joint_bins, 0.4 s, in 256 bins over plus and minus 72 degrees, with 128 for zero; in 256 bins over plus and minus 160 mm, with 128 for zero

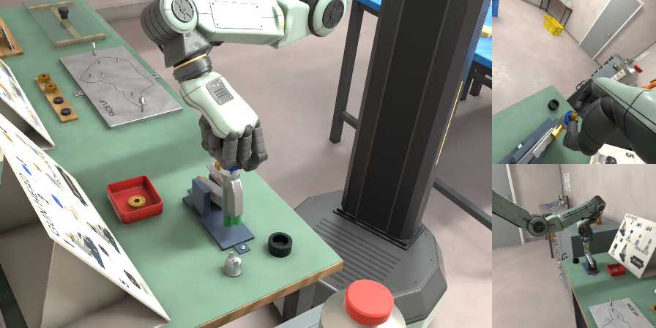R joints 10 42 63 39 -107 -88, 697 10 166, 1 0 -100, 3 100 0, 14, tips 22 33 129, 23 80 130, 8 52 89, -13 48 79. Torso joints 684. Base. Camera 1302 503 747, -64 -48 -60, -63 77 5

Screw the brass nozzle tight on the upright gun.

128 130 124 128 126 122 32 128 128 128 128 128 128 128 128 128 128 128 128 128 128 128 128
